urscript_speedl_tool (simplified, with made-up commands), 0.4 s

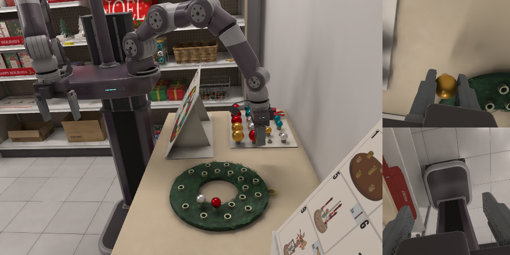R -458 355 830, 0 100 0, -100 0 9, 94. L 204 514 856, 6 100 -3, -2 -3 -100, 28. Base. Camera 616, -4 46 89, 100 8 0

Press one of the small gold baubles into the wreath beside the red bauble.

right: speedl(in_tool([0.001, 0.000, 0.000, 0.00, 0.00, 0.00]), a=5)
right: rq_move(0)
left: speedl(in_tool([-0.104, 0.203, 0.000, -0.03, -0.02, 0.45]), a=5)
left: rq_move(205)
set_base([0.000, 0.000, 0.000])
